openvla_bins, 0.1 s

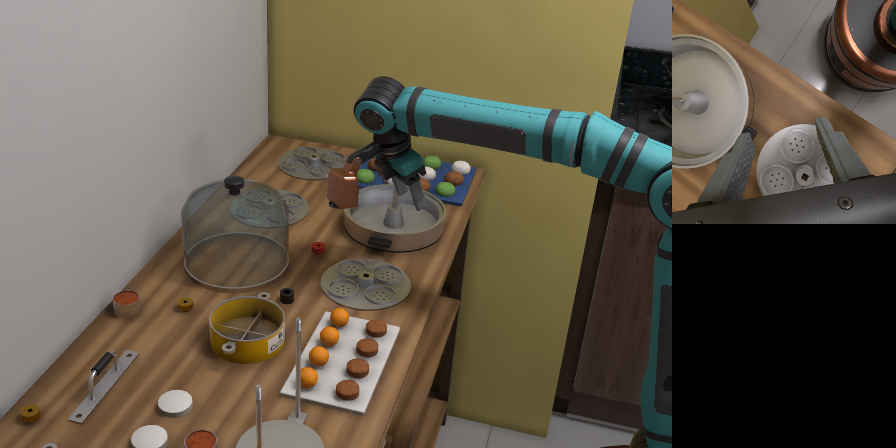R 148 -56 1764, 29 72 63, 47 46 -75, 57. Camera 1019, 3 -86 -50

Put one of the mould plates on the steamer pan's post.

116 143 129 130 127 124 132
